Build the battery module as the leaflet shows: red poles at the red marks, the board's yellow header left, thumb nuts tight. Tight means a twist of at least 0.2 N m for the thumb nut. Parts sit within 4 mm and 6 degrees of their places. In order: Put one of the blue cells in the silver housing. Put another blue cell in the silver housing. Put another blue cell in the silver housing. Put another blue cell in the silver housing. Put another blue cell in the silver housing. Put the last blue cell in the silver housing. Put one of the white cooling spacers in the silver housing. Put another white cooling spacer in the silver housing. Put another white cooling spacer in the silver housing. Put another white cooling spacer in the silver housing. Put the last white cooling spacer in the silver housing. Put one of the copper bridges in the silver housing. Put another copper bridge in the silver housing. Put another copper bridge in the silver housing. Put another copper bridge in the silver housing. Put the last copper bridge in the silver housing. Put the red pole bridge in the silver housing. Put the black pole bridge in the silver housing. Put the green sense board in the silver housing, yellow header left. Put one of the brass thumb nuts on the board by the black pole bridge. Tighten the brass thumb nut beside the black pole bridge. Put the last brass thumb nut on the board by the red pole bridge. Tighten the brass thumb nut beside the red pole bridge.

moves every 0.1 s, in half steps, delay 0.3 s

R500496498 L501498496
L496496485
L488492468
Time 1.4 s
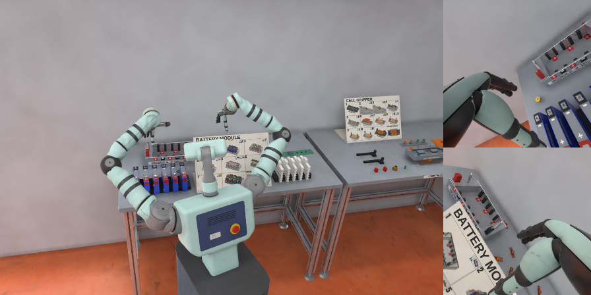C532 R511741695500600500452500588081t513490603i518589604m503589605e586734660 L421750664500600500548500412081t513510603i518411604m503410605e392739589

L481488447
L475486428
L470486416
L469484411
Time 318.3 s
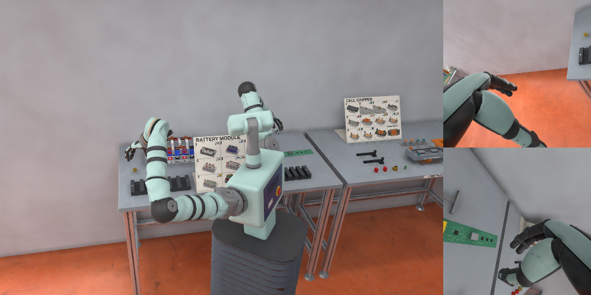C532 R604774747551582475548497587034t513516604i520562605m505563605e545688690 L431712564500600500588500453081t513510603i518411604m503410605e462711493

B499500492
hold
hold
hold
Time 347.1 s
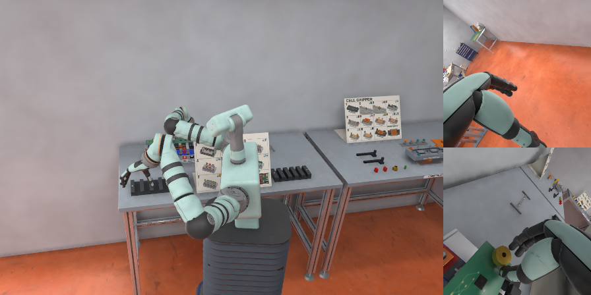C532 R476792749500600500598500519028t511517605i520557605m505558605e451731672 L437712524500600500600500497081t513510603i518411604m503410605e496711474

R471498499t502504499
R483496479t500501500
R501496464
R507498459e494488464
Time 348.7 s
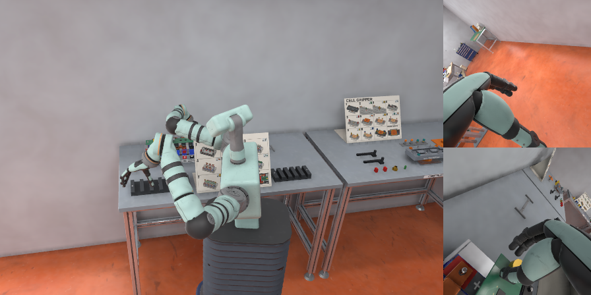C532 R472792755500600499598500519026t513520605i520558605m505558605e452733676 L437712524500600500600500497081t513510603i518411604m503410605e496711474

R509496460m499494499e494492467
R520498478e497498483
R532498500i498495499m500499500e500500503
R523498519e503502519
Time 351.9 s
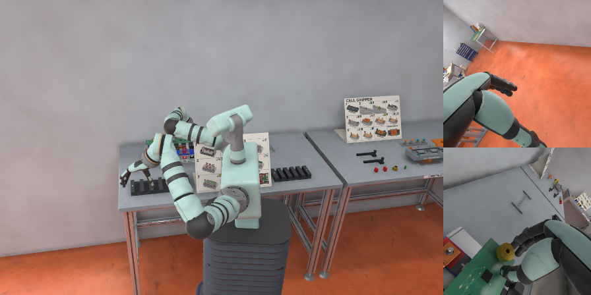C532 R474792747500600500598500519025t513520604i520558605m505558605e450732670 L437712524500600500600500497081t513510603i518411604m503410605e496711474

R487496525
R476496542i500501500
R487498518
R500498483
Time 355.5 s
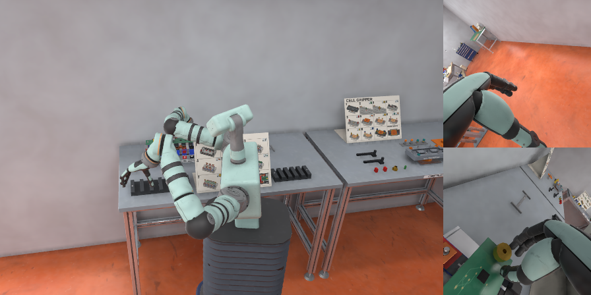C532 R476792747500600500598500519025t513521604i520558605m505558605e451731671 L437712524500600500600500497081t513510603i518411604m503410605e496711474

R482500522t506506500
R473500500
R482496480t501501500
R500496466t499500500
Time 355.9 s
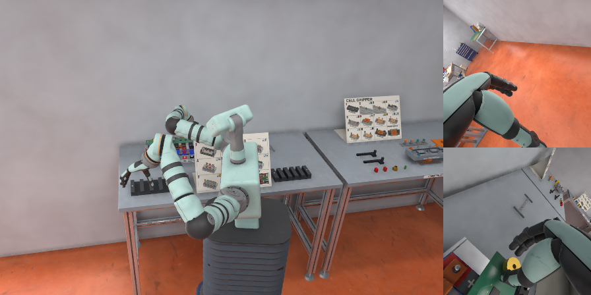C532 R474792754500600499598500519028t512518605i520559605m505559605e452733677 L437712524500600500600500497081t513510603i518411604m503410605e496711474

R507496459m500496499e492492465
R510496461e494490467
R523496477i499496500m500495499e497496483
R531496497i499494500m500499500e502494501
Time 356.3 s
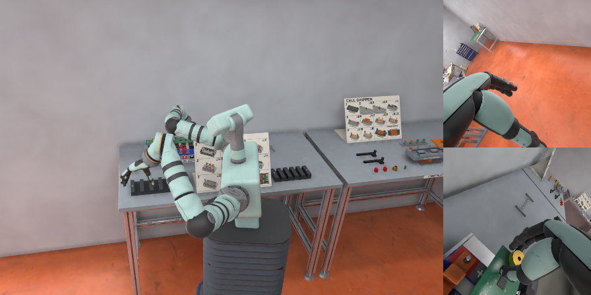C532 R472792750500600500598500519029t513520605i520560605m506563606e451732671 L437712525500600499600500497081t513510603i518411604m503410605e496711474

R521498519i500498500
R505500535m500501500
R497500539
R494498537t505504500
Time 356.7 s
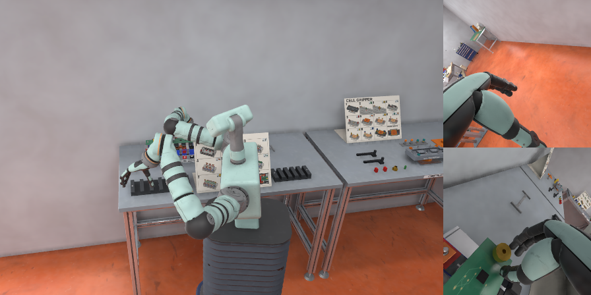C532 R476792747500600500598500519025t513520605i520558606m506558605e451731671 L437712524500600500600500497081t513510603i518411604m503410605e496711474

R482498522t506506500
R473498500t504505499
R483498479t501501500
R500496466t499500500
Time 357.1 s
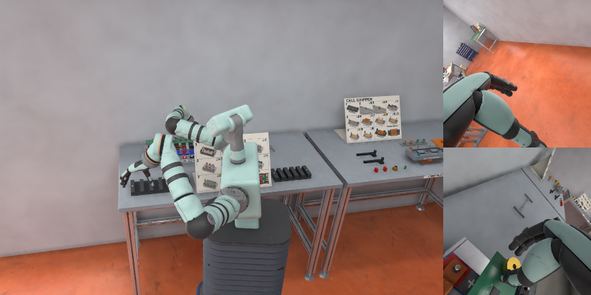C532 R474792754500600499598500519028t512518605i520558605m506559605e452733677 L437712524500600500600500497081t513510603i518411604m503410605e496711474

R506496460e494490464
R508496461m499494499e495486465
R512498479m499495499
R514498500i498494499m500499500
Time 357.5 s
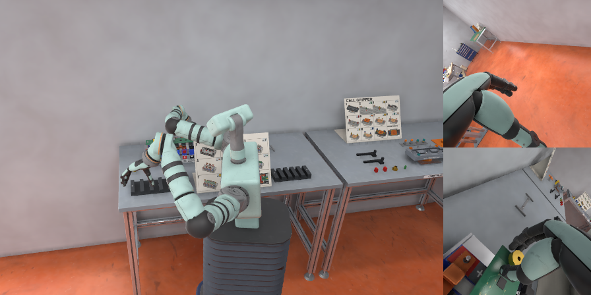C532 R472792750500600500598500519029t513520605i521560606m506563606e451732671 L437712525500600499600500497081t513510603i518411604m503410605e496711474

R511496508
R507498505i499497499
Ri500499500
Ri501501500
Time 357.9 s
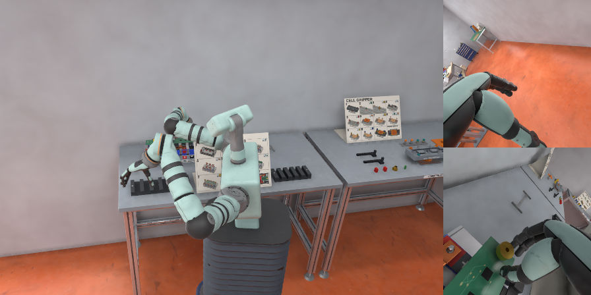C532 R474792747500600500598500519026t513520605i520559605m505558605e450731670 L437712524500600500600500497081t513510603i518411604m503410605e496711474

R500496503
R487498525
R476500542
R486500517
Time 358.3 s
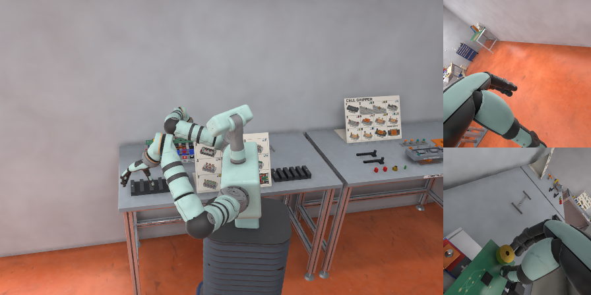C532 R474792747500600500598500519025t513520605i520558605m506558605e450731670 L437712524500600500600500497081t513510603i518411604m503410605e496711474

R500500483m500496499
R505498465m500495499
R509498460m499493499
R522496476m499494499e498490482
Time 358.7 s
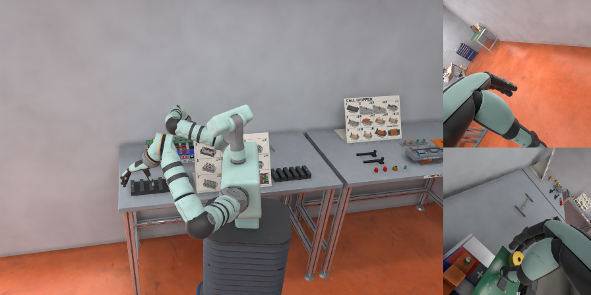C532 R471792752500600500598500519028t513520605i520559605m506563606e451733673 L437712524500600500600500497081t513510603i518411604m503410605e496711474

R534496497i498494500m500498500
R523498519i499497500m500501500
R506498533i500499500
R495498538
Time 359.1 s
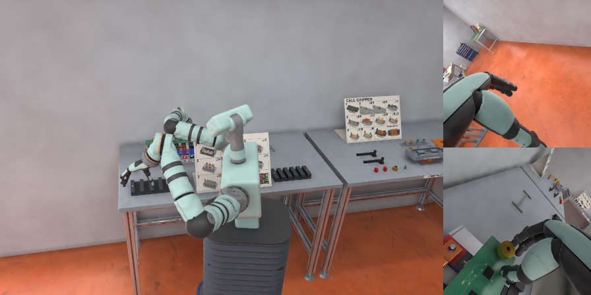C532 R475792746500600500598500519026t513520605i521560605m505557605e450731669 L437712524500600500600500497081t513510603i518411604m503410605e496711474

R492500539t505504500i500501500m500501500
R482500522t506506499
R471498499t504505499
R483496479t501501500
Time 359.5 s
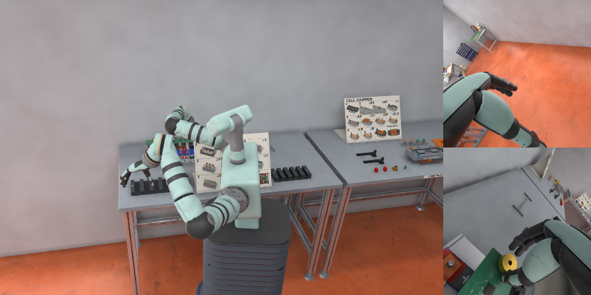C532 R475792752500600500598500519030t509515605i520558605m505558605e452733676 L437712524500600500600500497081t513510603i518411604m503410605e496711474

R501496464e493492468
R507496459t499499500e494488464
R510496461m499494499e494492467
R522498476i499495499e497498483
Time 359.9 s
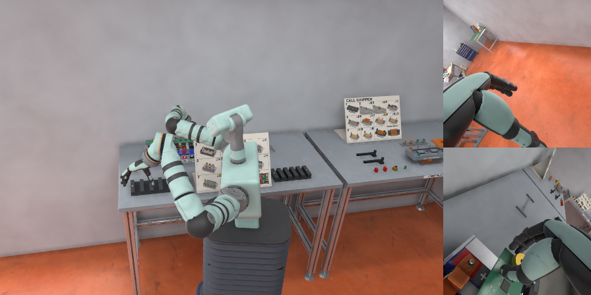C532 R471792752500600500598500519027t514521604i520559605m506563606e451732673 L437712525500600499600500497081t513510603i518411604m503410605e496711474

R530498499i499494499m500499500e500500503
R522498520i500498500e503502520
R508498535e505506531
R497498539i500501500e507506535
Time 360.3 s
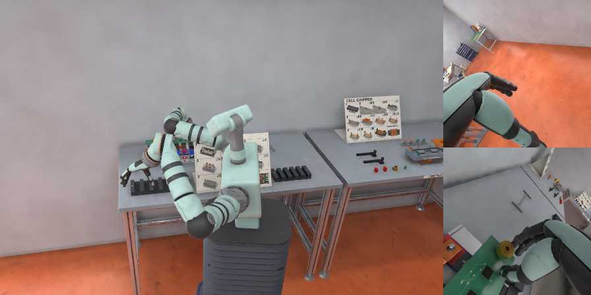C532 R475792746500600500598500519026t513520604i520559605m505558605e450731669 L437712524500600500600500497081t513510603i518411604m503410605e496711474

R492498539
R482500522t505507500
R471500499
R483496479t501501500
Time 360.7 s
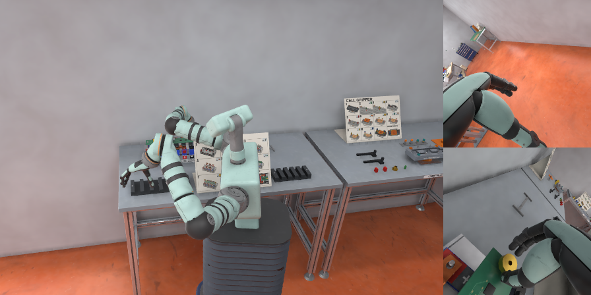C532 R475792753500600500598500519031t510515605i520558605m505558605e452732676 L437712524500600500600500497081t513510603i518411604m503410605e496711474

R501496464t500499500
R507496459
R509496462m499494498
R520498478e498492482
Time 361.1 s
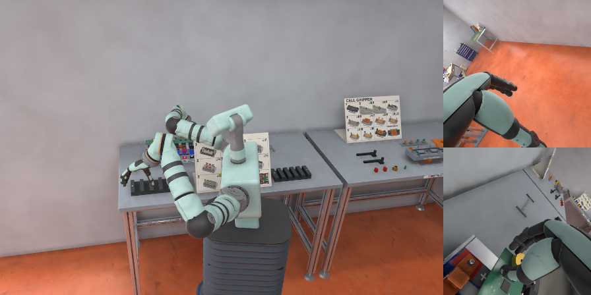C532 R471793752500600500598500519027t513521604i520559605m506563606e451733673 L437712525500600499600500497081t513510603i518411604m503410605e496711474

R531498497i499494499m500499499
R523496519i500497500m500501500
R506498533i500499500
R497498539t501501500i500501500
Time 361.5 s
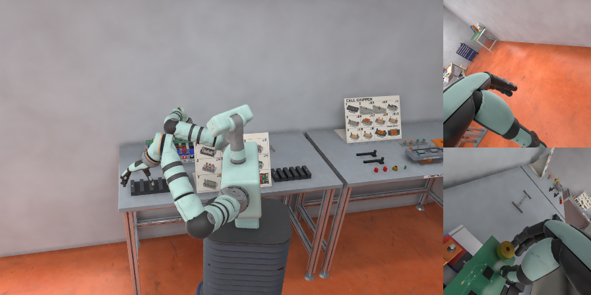C532 R475792746500600500598500519026t513520604i520560605m505558605e450731669 L437712524500600500600500497081t513510603i518411604m503410605e496711474

R494498537t504504500
R482500522t504507500
R473498500
R483496479t500501500e495494482
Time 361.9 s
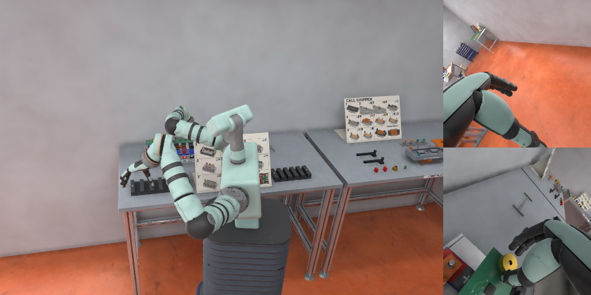C532 R475792753500600500598500519031t510515605i520558605m505559605e452733676 L437712524500600500600500497081t513510603i518411604m503410605e496711474

R498496464e493492468
R507496459e492496463
R510498461m499494499e494494467
R520498478i499496500m500495500e498492482
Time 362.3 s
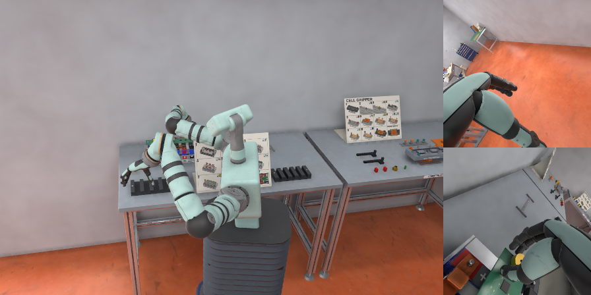C532 R471793752500600500598500519027t513521605i520559605m506563606e451732673 L437712525500600499600500497081t513510603i518411604m503410605e495711474

R532496500i499494500m500499500
R522498520i500497500
R506500533i500499500
R497498539i500501500
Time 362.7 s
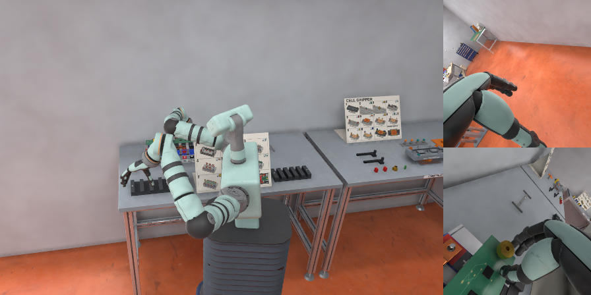C532 R475792746500600500598500519026t513520605i520560605m505558605e450731669 L437712524500600500600500497081t513510603i518411604m503410605e496711474

R494498537t505504500
R482498522t506507499
R473498500t504506499
R483498479t501501500
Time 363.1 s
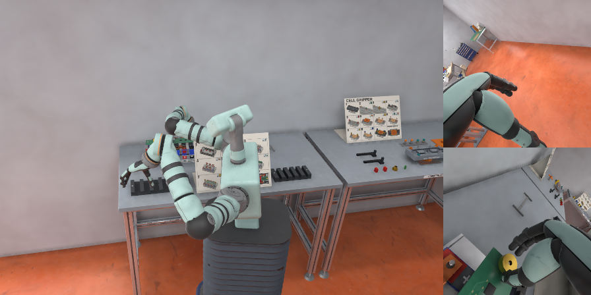C532 R475792752500600500598500519031t509515605i520558605m505558605e452733676 L437712524500600500600500497081t513510603i518411604m503410605e496711474

R500496466t499499500e493492468
R507496459e494488464
R508496461m499494499
R511496481i499496499
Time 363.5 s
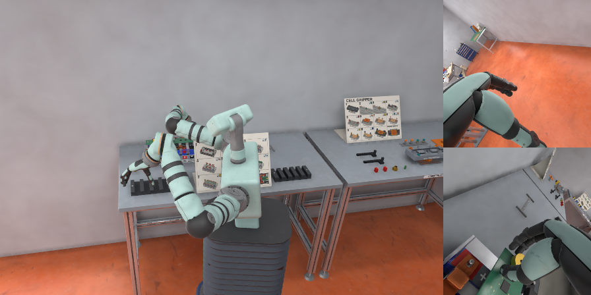C532 R471793752500600500598500519027t514521604i520559606m506563606e451732673 L437712525500600499600500497081t513510603i518411604m503410605e495711474

R515498503500498500500i499494499m500499500
R509498519500480500500i499495499
R503500524500460500500m500501500
R501500516500444500500i500499500e497494476
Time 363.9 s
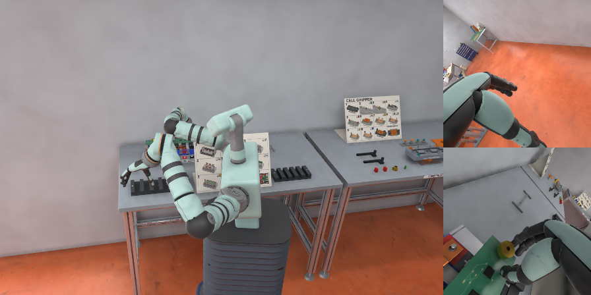C532 R473792747500600500598500520026t513520604i520561606m505558605e450732669 L437712524500600500600500497081t513510603i518411604m503410605e496711474

R502496504500440500500
R502494497502462501500i500501500
R501496498503486500500i500501500
R502498501
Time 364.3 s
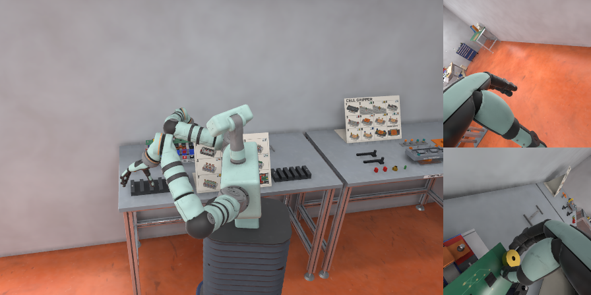C532 R474793750500600499586500551026t513520604i520557605m505558605e450730665 L437712524500600499600500497081t513510603i518411604m503410605e496711474

hold
hold
hold
Rt500504500i500496500m500495500
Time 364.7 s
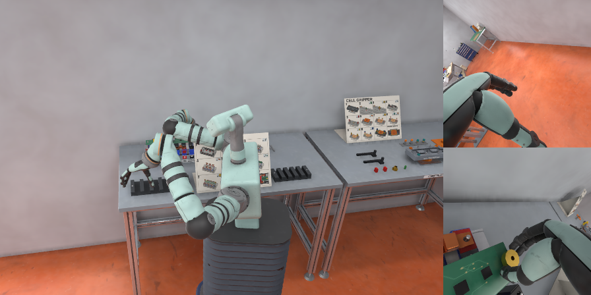C532 R474792750500600501580499560026t513520604i520558605m505558605e450730664 L437712524500600500600500497081t513510603i518411604m503410605e496711474

hold
Rt500504500i500496500
Rt500505499m500499499
Rt502517495i499493498m500493497
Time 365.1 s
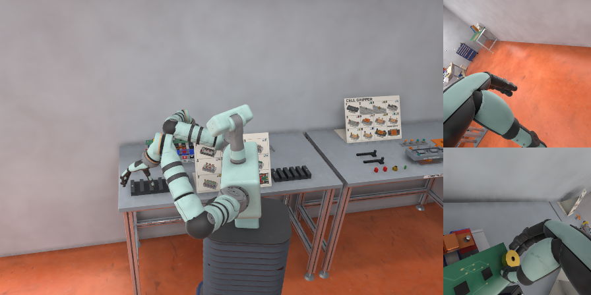C532 R474793750500600501580499560023t513521604i520557605m505557605e450730664 L437712524500600500600500497081t513510603i518411604m503410605e496711474

Rt503528489i498488496m499488494
R503498500499514502500t503530487i498487495m499487494
R503500500499538502500t503530487i498485495m499485494
R503500502500554500500
R504498501500558500500e506506543
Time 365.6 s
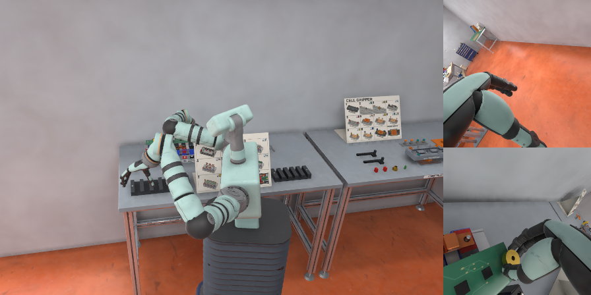C532 R473793750500600500582500557018t513524604i520554605m505554604e450731664 L437712524500600500600500497081t513510603i518411604m503410605e496711474

R504498501499558502500t505527488i498487495m500486494
R503500500499560502500t506524491i498489496m501488495
R504500498500560500500t506521493i498491497m501490496
R504498498500558500500t507519494i498493498m501491497e519488553
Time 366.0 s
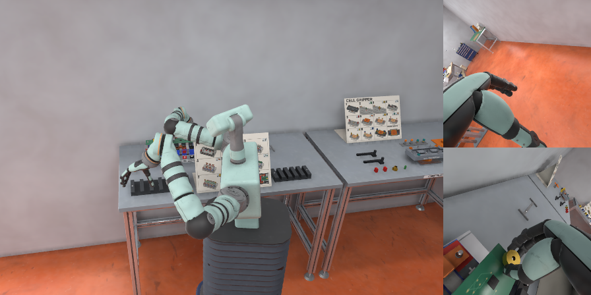C532 R473793750500600500598500517017t510524604i521553605m504554605e451732673 L437712524500600500600500497081t513510603i518411604m503410605e496711474

R503498500497544500500t507517495i498494498m499492497
R503498500499522502500t508515496i498495499m499493498
Rt509514496i498496498m499493497
R502498497t510513497i498496499
